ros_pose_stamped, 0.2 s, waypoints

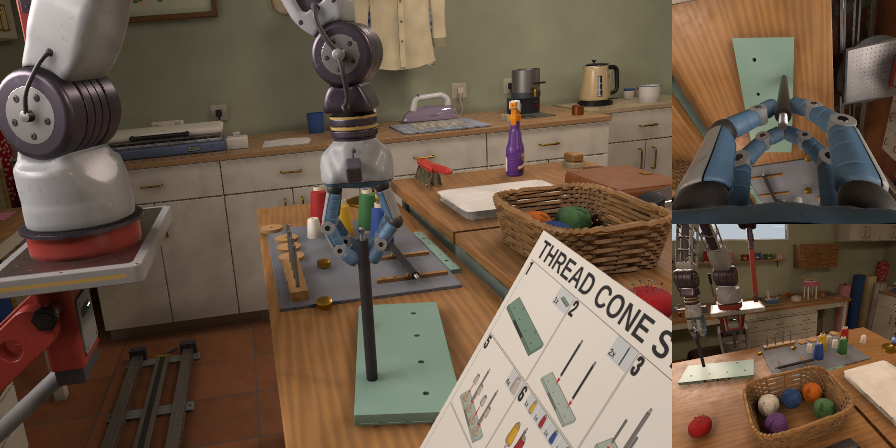R 609 -171 199, 0 -1 -100, -98 18 -1, 10, tips 17 -13 146, 18 13 146, -18 5 144, -18 -6 144. Base. Camera 487 -947 458, 11 96 -27, 99 -14 -8
pose: {position: {x: 0.6094, y: -0.1712, z: 0.1989}, orientation: {x: 0.641, y: -0.767, z: 0.004, w: 0.001}}
gripper: {position: 0.0096}
thumb: {thumb_x: 0.0173, thumb_y: -0.0128, thumb_z: 0.1462}
index: {index_x: 0.0184, index_y: 0.0127, index_z: 0.1462}
middle: {middle_x: -0.0184, middle_y: 0.0049, middle_z: 0.1438}
ring: {ring_x: -0.0184, ring_y: -0.0058, ring_z: 0.1436}
base: {forward: 0.0000, left: 0.0000, turn_left: 0.000}

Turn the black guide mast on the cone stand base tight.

pose: {position: {x: 0.6091, y: -0.1695, z: 0.1989}, orientation: {x: 0.648, y: -0.762, z: 0.002, w: -0.003}}
gripper: {position: 0.0000}
thumb: {thumb_x: 0.0183, thumb_y: -0.0048, thumb_z: 0.1432}
index: {index_x: 0.0184, index_y: 0.0018, index_z: 0.1422}
middle: {middle_x: -0.0184, middle_y: -0.0021, middle_z: 0.1408}
ring: {ring_x: -0.0184, ring_y: 0.0012, ring_z: 0.1406}
